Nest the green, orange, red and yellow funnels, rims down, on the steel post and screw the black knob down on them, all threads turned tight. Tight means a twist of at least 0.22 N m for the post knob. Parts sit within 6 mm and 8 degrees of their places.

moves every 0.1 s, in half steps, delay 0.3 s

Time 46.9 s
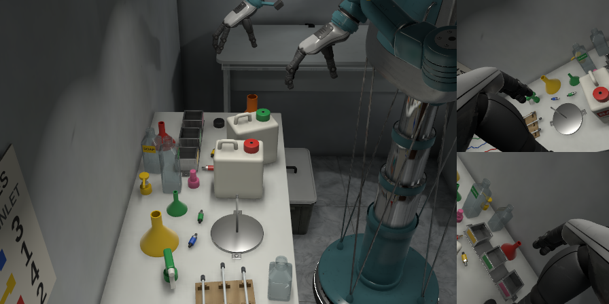C536 R509661613500600500405500470096t515488623i521606624m504606625e585625669 L551639520500600500595500530096t515512623i521394624m504394625e601597458

hold
Re494484511
Re483458526
Re477442533
Re475440529
R500500500e477442524
Re478444520
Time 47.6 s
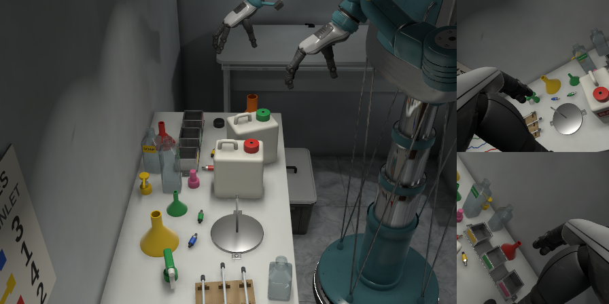C536 R508661613500600500405500470096t515488623i521606624m504606625e583621672 L551639520500600500595500530096t515512623i521394624m504394625e601597458

Re480448515
Re480454510
Re483458507
Re485460506
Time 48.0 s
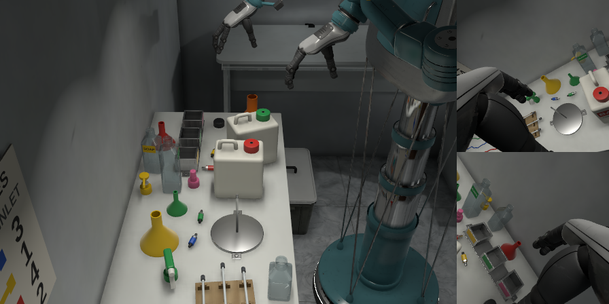C536 R509661613500600500404500470096t515488623i521606624m504606625e578608677 L551639520500600500595500530096t515512623i521394624m504394625e601597458

Re484462502
Re486464502
Re487466501
Re487468499
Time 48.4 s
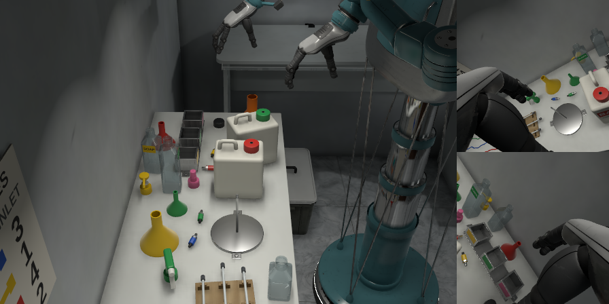C536 R509661613500600500404500470096t515488623i521606624m504606625e574599678 L551639520500600500595500530096t515512623i521394624m504394625e601597458

Re486468497
Re488468498
Re488466496
Re486470493
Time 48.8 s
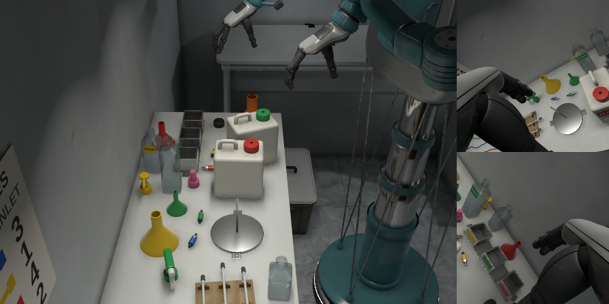C536 R508661613500600500404500470096t515488623i521606624m504606625e571592679 L551639520500600500595500530096t515512623i521394624m504394625e601597458

Re485470491
Re485466491
Re485464489
Re483466485
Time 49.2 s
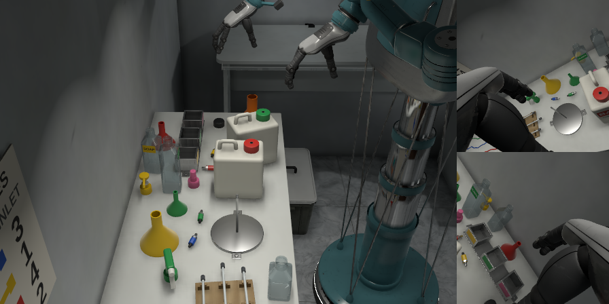C536 R509661613500600500405500470096t515488623i521606624m504606625e568585678 L551639520500600500595500530096t515512623i521394624m504394625e601597458

Re483464485
hold
hold
hold
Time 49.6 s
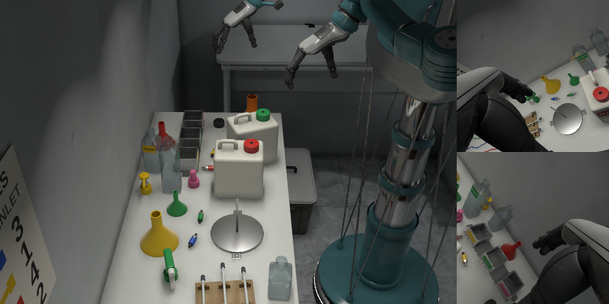C536 R508661613500600500404500470096t515488623i521606624m504606625e565578675 L551639520500600500595500530096t515512623i521394624m504394625e601597458

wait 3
R500498500e500498500 Le498502501
Re501502502 L500498500e497506499
Re503506503 Le496508500
Re504510505 Le496508500
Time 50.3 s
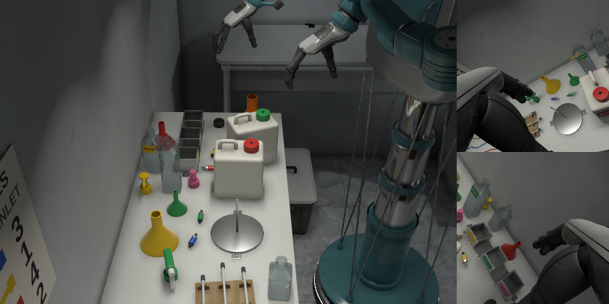C536 R508661613500600500405500470096t515488623i521606624m504606625e564575674 L551639520500600500595500530096t515512623i521394624m504394625e601597458

Re505512507 Le496510500
Re507516508 Le494512500
Re507518508 Le494514500
Re507520508 Le492514501
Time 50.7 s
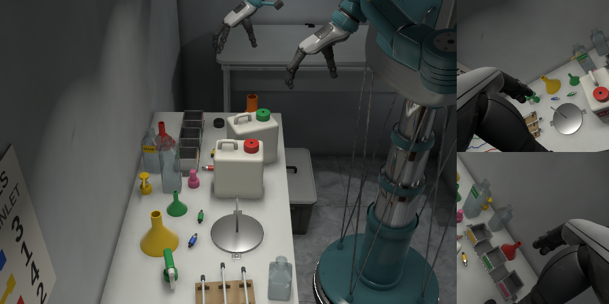C536 R509661613500600500405500470096t515488623i521606624m504606625e565576675 L551639520500600500595500530096t515512623i521394624m504394625e600599458

Re507520508 Le492514501
Re508522510 Le490516502
R500498500e510526509 L500498500e489518500
Re510530509 Le487520501
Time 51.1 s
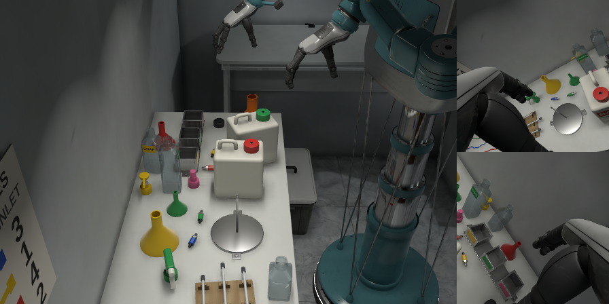C536 R508661613500600500405500470096t515488623i521606624m504606625e566580676 L551639520500600500595500530096t515512623i521394624m504394625e599602458

Re510532509 Le488520503
Re508534510 Le488520503
Re507534508 Le488520503
Re507536508 Le486520503
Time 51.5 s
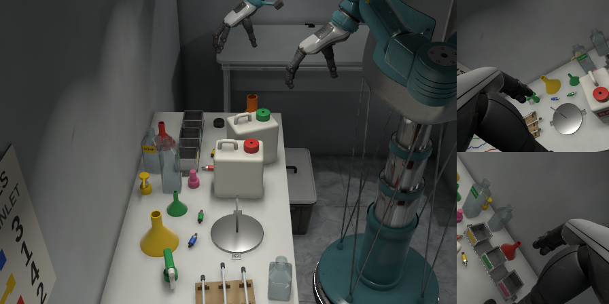C536 R509661613500600500405500470096t515488623i521606624m504606625e568586678 L551639520500600500595500530096t515512623i521394624m504394625e596606458

Re507536508 Le486520503
Re507538506 Le487522505
Re504536505 Le487520505
Re504534505 Le487518505
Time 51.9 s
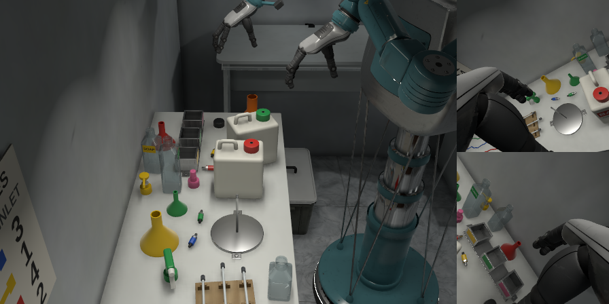C536 R509661613500600500404500470096t515488623i521606624m504606625e570593680 L551639519500600500595500530096t515512623i521394624m504394625e594610459

Re503536503 Le487518505
Re502536504 Le487516505
Re502534504 Le488512503
Re501536502 Le490506502
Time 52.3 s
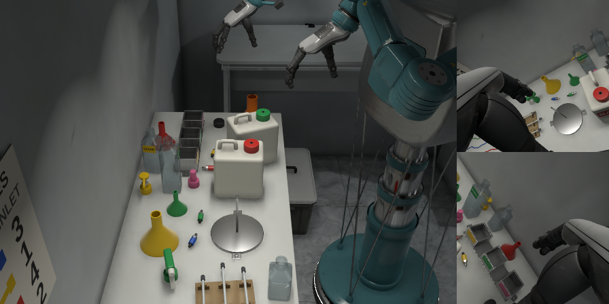C536 R509661613500600500405500470096t515488623i521606624m504606625e571601681 L551639520500600500595500530096t515512623i521394624m504394625e591614460

Re499540503 Le491502499
Re498540501 Le494500500
Re498536501 Le494502500
Re497536499 Le494504500
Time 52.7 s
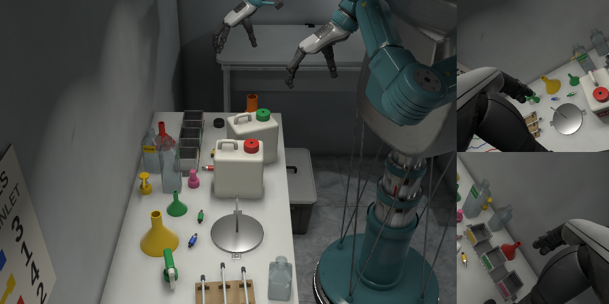C536 R509661613500600500405500470096t515488623i521606624m504606625e572609682 L551639520500600500595500530096t515512623i521394624m504394625e589617460

Re496538500 Le494506502
Re495534498 Le496504502
Re495528498 Le498502501
R500502500e495524498 L500502500e498502501
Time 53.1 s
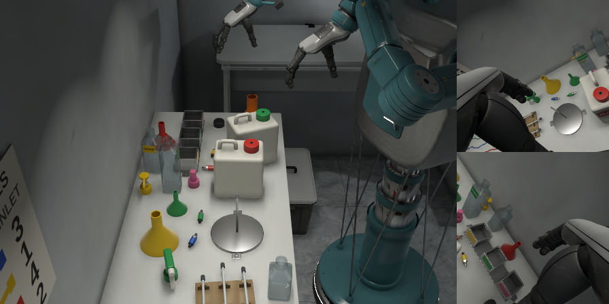C536 R509661613500600500405500470096t515488623i521606624m504606625e571617682 L551639520500600500595500530096t515512623i521394624m504394625e588618460

Re495522498 Le500502500
Re495520498 Le500504500
Re497516497 L500502500e498504501
hold
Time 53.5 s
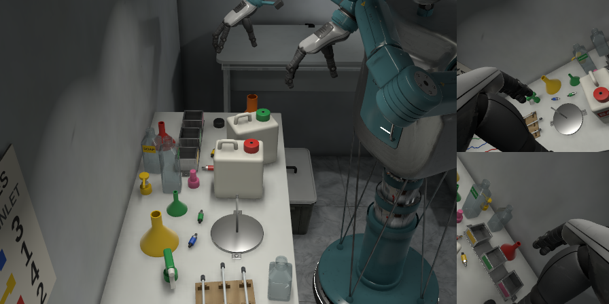C536 R509661613500600500405500470096t515488623i521606624m504606625e570623682 L551639519500600500595500530096t515512623i521394624m504394625e587618460

R500502500e497512499 Le500502500
Re497510499
hold
hold
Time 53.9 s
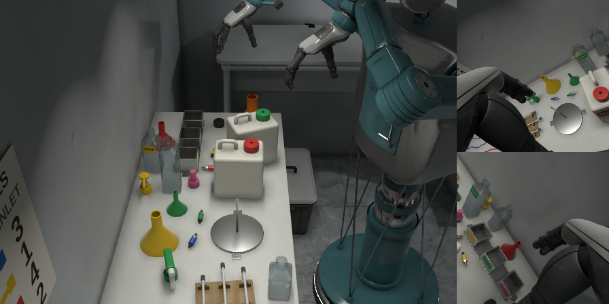C536 R509661613500600500404500470096t515488623i521606624m504606625e570627682 L551639519500600500595500530096t515512623i521394624m504394625e587619461

hold
hold
hold
hold
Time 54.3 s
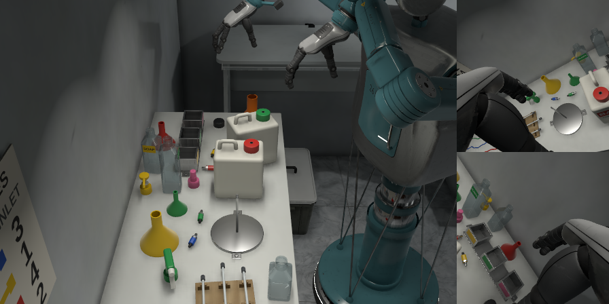C536 R508661613500600500405500470096t515488623i521606624m504606625e569628682 L551639520500600500595500530096t515512623i521394624m504394625e587619461

B502504500
B507513500
B514524500
B520533500
B524541500
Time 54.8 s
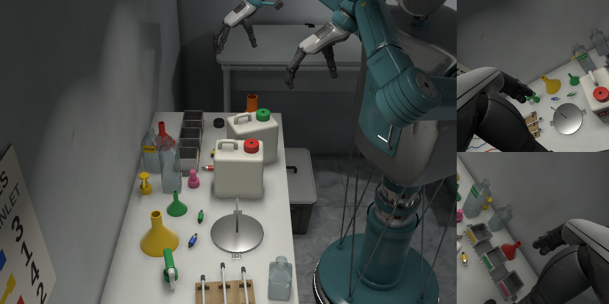C536 R508661613500600500405500470096t515488623i521606624m504606625e569628681 L551639519500600500595500530096t515512623i521394624m504394625e587619460

B527548500
B530553500
B532555500
B532555499
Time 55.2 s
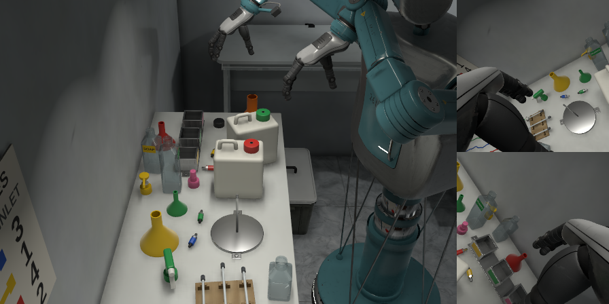C536 R505661597500600500405500470096t515488623i521606624m504606625e566628666 L547639504500600500595500530096t515512623i521394624m504394625e583619445

B530552499
B528548500
B524542500
B520535500
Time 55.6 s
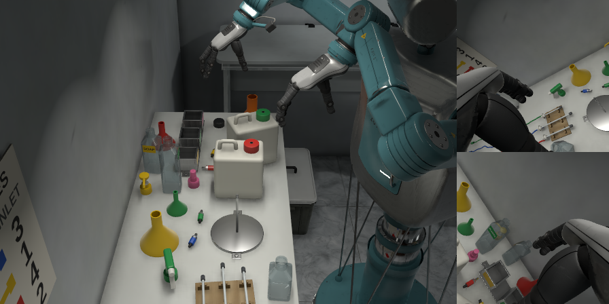C536 R499661570500600500404500470096t515488623i521606624m504606625e560628638 L541639476500600500596500530096t515512623i521394624m504394625e577619418

B515526500
B509516500
hold
hold
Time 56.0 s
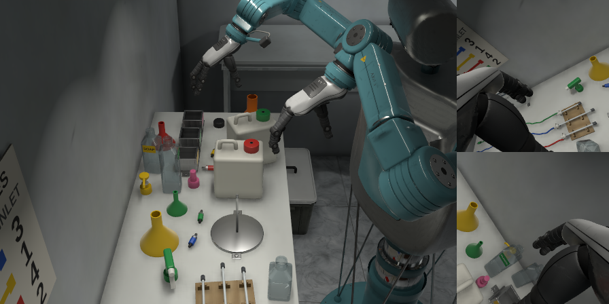C536 R494661548500600500404500470096t515488623i521606624m504606625e555628617 L536639454500600500596500530096t515512623i521394624m504394625e572619396

hold
hold
hold
hold
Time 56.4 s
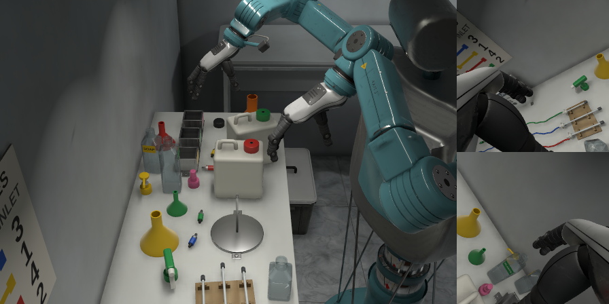C536 R493661544500600500404500470096t515488623i521606624m504606625e554628612 L536639450500600500596500530096t515512623i521394624m504394625e571619391

hold
R486520486500506500500t500503501i500497501m500497500 L496508480e516500481
R469540472501512502500t500508501i500492501m500491500 L490516454e537496459
R454560456501518502500t500512501i500489501m500488500 L484524429e557496443
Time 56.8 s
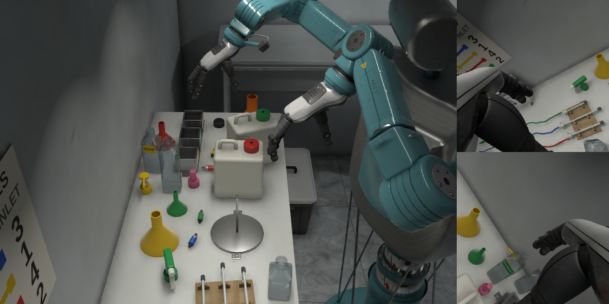C536 R493661544500600500404500470096t515488623i521606624m504606625e554628613 L536639451500600500596500530096t515512623i521394624m504394625e571619392

R447570448499524503500t500512500i500488500m500488500 L481530415e572500432
R443578445499526503500t500511500i500489500m500488500 L481532411e566516439
R441580446500524504500t500512500i500489500m500488500 L482530414e554530448
R442582448500524504500t500513500i500489500m500488500 L486524432
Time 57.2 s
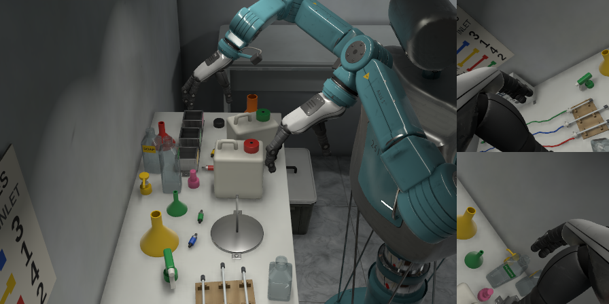C536 R487669539500600501402500478086t515496625i521597626m504598625e548625608 L534642442500600500596500530096t515512623i521394624m504394625e578619384

R447584450499524503500t500512500i500489500m500488500 L490516454
R451592455499524503500t500510500i500488500m500488500 L495508478
R456596460500526504500t500501500i500498500m500499500e451536421
R466600469500528504500t501513498i500491498m500496499e459540426
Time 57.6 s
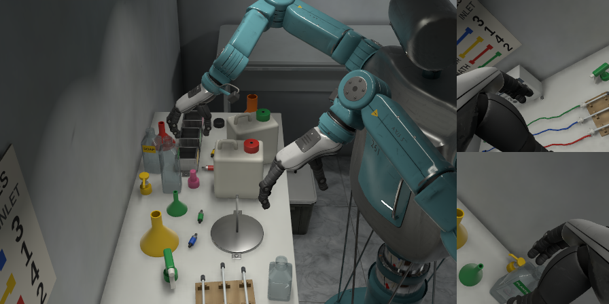C536 R475685528498600501400498496056t515511624i521582626m504582625e534623592 L530648425500600500596500529096t515512623i521394624m504394625e590623373

R475598476500528504500t500502500i500497500m500497500e466552432 L500500500
R485582484500524504500i500499500m500499500e478548451
R493562494500516504500t500510498i500493499m500495499e486536467
R496532500499508503500t499500500i500501500m500499500
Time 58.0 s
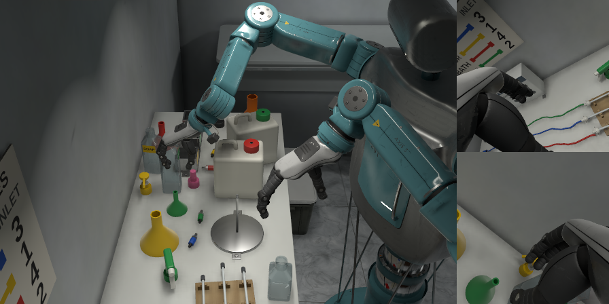C536 R466706519497600501401497515038t515520624i521573625m504574625e523630576 L529649422500600500596500530096t515512623i521394624m504394625e591625371

Rt500498500i500502500
Rt500495501i500504501
R502500499
R500504500t500502500i500498500m500498500
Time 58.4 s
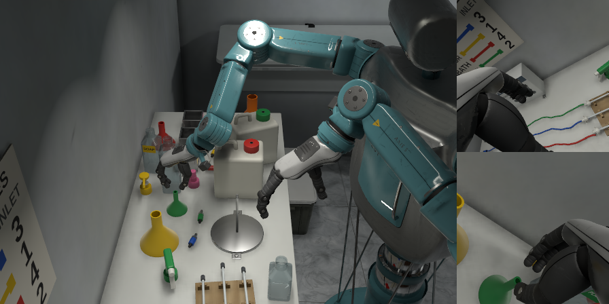C536 R464719517495600501404495527025t515528623i521567625m504569625e520638568 L529649422500600500596500530096t515512623i521394624m504394625e591625371

R502518499t500508500i500492500m500492500
R502532499500502500500t500512500i500488500m500488500
R502534499t500508500i500491500m500492500
R500528500t500504499i500497499m500499499
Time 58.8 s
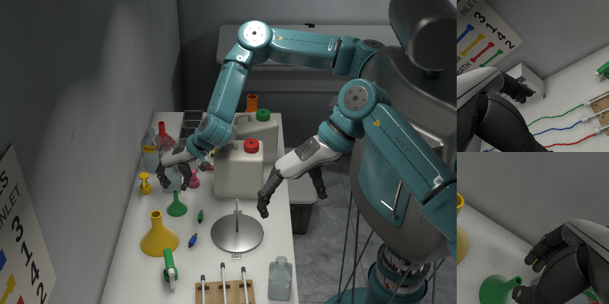C536 R464719517495600501404495527031t515524624i521570625m504570625e520638568 L529649422500600500596500530096t515512623i521394624m504394625e591625371

R500518500t499500500i500497500m500498500e501520502
R501510502t500499500i500499500m500499500e500522506
R501504502t500503499i500497499m500498500
Rt500501500i500499500m500498500
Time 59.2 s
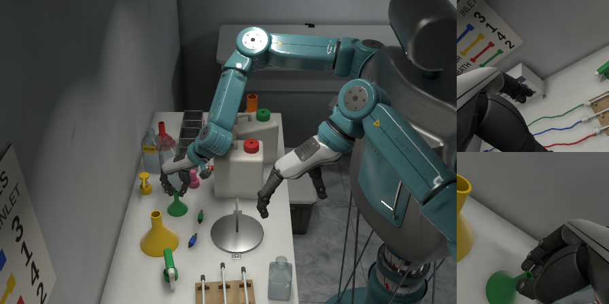C536 R464725517495600501404495528011t515534624i521560625m504560625e519642566 L529649422500600500596500530096t515512623i521394624m504394625e591625371

Ri500499500m500499500
Rt500503499i500497499
R500496500t501506498i500496498m500499499
R500476500500496500500i500496499m500498499
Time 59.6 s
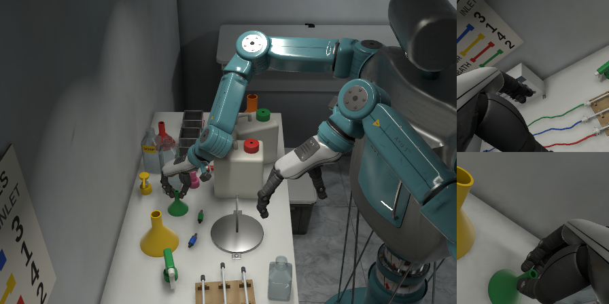C536 R464727517495600501404495528008t515535624i521558625m504559625e519645567 L529649422500600500596500530096t515512623i521394624m504394625e591625371

R500452500500490500500
R505426496500484500500
R512410493502480499500m500497499e513450532
R527406482502478499500e515442526
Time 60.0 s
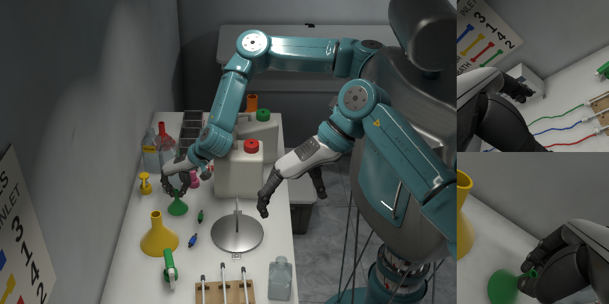C536 R464725517495600501404495527006t515536623i521556624m504558625e519644568 L529649422500600500596500530096t515512623i521394624m504394625e591625371

R543414474500478500500t499504499e516446524
R557424466500478500500t499504499i500498499m500496498
R568436460499480498500t499505499
R573444455499482498500
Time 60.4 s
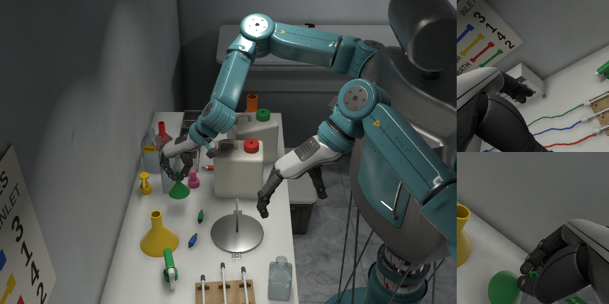C536 R467707515495600501401494514004t516537623i521553624m504559625e522634574 L529649422500600500596500530096t515512623i521394624m504394625e591625371

R578452453502484499500t498505499i499498500
R582460452502484499500m501495498
R583466449499484498500t498506498e500470474
R581476450499480498500i500498499m501494498e499472472
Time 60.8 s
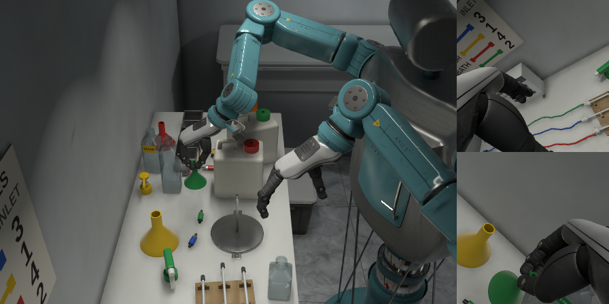C536 R481693507494600500400494499002t516538623i521552623m503558625e524626577 L529649422500600500596500530096t515512623i521394624m504394625e591625371

R578492453501478497500e496482469
R556510467502478499500t498502499i500501500m500495498e494496481
R529522482500482500500
R510518494
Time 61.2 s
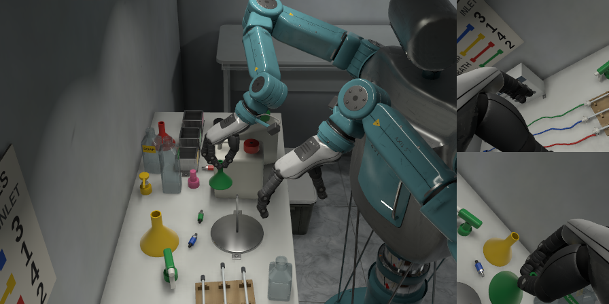C536 R498686496494600499401494486002t516538623i520551624m504559625e524620572 L529649422500600500596500530096t515512623i521394624m504394625e591625371

R504508498499496498500t498502500m500496499
Ri500501501
Rm501497499
R498504501i500501501
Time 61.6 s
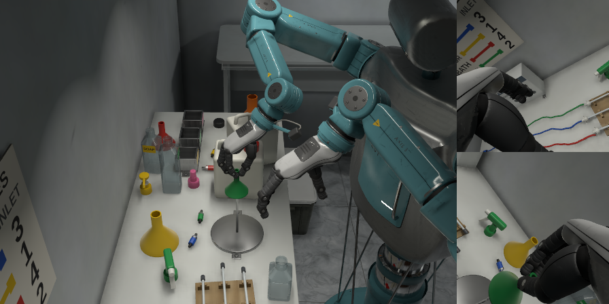C536 R506688492495600499404494474003t515536623i520552624m504558625e523621569 L529649422500600500596500530096t515512623i521394624m504394625e591625371

R497524499t500503499
R498544496497500499500
R498548496
R500540500t500501500i501501500m500498499
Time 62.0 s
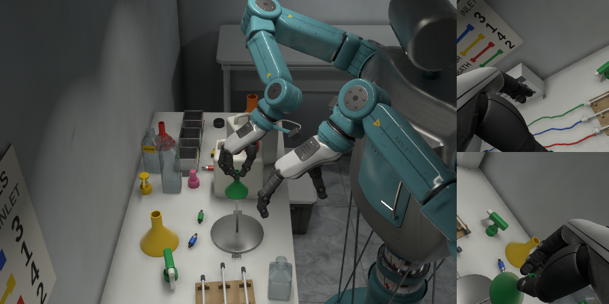C536 R506689491495600499404495473005t514535624i520553625m504558626e523621569 L529649422500600500596500530096t515512623i521394624m504394625e591625371

R500538500e494514491
R500542500e494520490
R500560500i500501500e490536487
R500578500t500501499m500499499e489550483
